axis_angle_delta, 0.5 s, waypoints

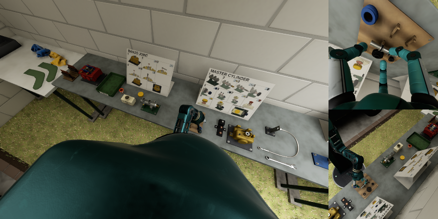R 485 -23 70, 37 3 -93, -8 100 0, 50, tips 0 -50 152, 21 12 152, -21 12 153. Base. Camera 89 28 801, 44 21 -87, 43 -90 0

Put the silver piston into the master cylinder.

position: 0.7 -0.2 -1.5; gripper: 5.1; thumb: 0.0 -0.2 0.0; index: 0.0 0.0 0.0; middle: 0.0 0.0 0.0
